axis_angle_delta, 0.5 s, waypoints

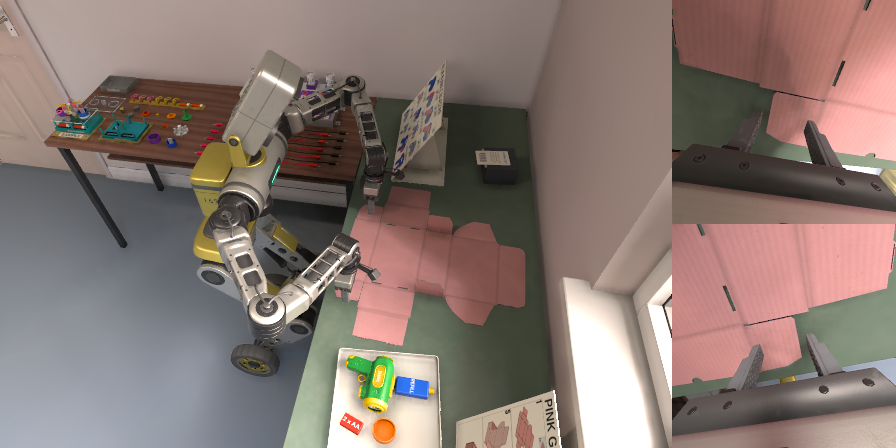R 361 -198 789, 1 4 -100, -6 -100 -4, 60. L 383 156 789, 0 -5 -100, -7 -100 5, 59. Base. Camera 529 -945 1942, -17 64 -75, 98 20 -5

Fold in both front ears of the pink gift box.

right position: 0.0 0.6 -1.7; rotation: -0.09 0.99 0.07 0.1
left position: 0.2 -0.5 -1.6; rotation: 0.91 -0.40 0.05 0.5
base: 0.0 0.0 0.0
